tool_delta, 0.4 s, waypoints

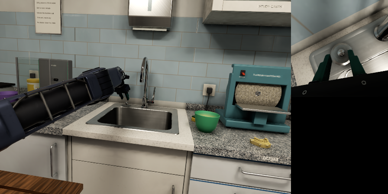R -133 266 1315, 24 80 55, 91 0 -40, 38. Camera 499, 1 19 98, 100 -6 0

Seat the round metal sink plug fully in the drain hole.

R494503537500500500500
